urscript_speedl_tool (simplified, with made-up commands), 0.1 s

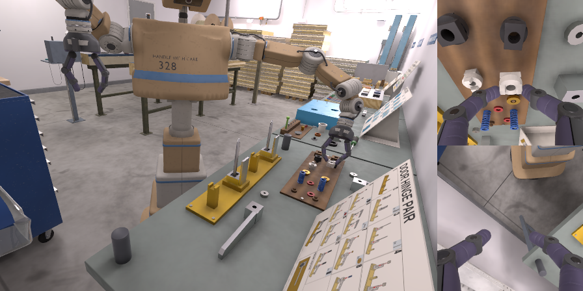R -376 164 700, 0 100 0, 100 0 7, 50, tips 0 -33 146, 0 33 147. L 507 425 852, -24 91 -35, 82 0 -57, 24, tips 0 22 146, 0 -19 146. Base. Camera 1311, 3 42 91, 100 -8 0

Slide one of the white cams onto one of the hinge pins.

right: speedl(in_tool([0.000, 0.000, 0.000, 0.00, 0.00, 0.00]), a=5)
right: rq_move(154)
right: set_thumb([0.000, 0.000, 0.000])
right: set_index([0.000, 0.000, 0.000])
left: speedl(in_tool([-0.119, -0.025, -0.082, -0.05, 0.07, -0.23]), a=5)
left: rq_move(236)
left: set_thumb([0.000, -0.021, -0.013])
left: set_index([0.000, 0.023, -0.012])
set_base([0.000, 0.000, 0.00])
